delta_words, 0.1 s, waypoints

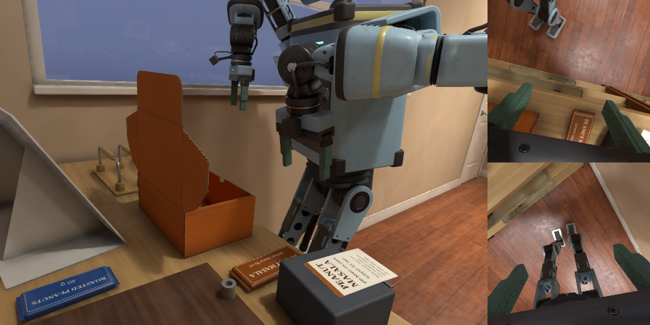R -11 111 1011, 0 100 0, -27 0 96, 110. L 140 186 605, 17 98 13, 62 0 -78, 90. Base. Camera 346, 2 29 96, 100 -7 0

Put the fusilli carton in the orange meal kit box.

R right 1 L right 0 ccw 1 B526549496
